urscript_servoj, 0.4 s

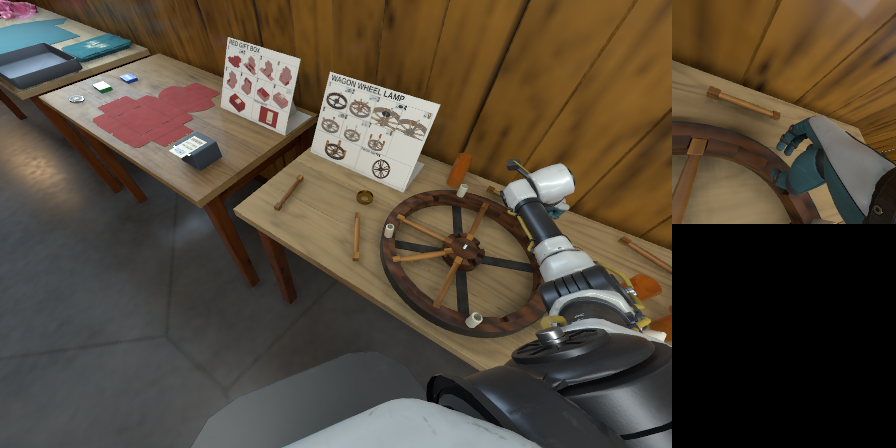R joints 14 51 57 16 -63 66, 362 -742 881, 0 0 -100, 16 -99 0, 27, tips 15 26 125, 23 67 125, 6 68 125, -10 40 66, -21 39 59. Torso joints 407. Base. Camera 65 -33 1503, 59 -21 -78, -34 -94 0
servoj([0.2472, 0.8959, 0.9934, 0.2815, -1.1079, 1.1463])
rq_move(184)
set_thumb([0.015, 0.026, 0.125])
set_index([0.023, 0.067, 0.125])
set_middle([0.006, 0.068, 0.125])
set_ring([-0.010, 0.040, 0.066])
set_little([-0.021, 0.039, 0.059])
set_torso([0.407])
set_base([0.000, 0.000, 0.0000])

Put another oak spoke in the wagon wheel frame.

servoj([0.2467, 0.8964, 0.9933, 0.2824, -1.1073, 1.1464])
rq_move(182)
set_base([-0.037, -0.064, 0.0924])
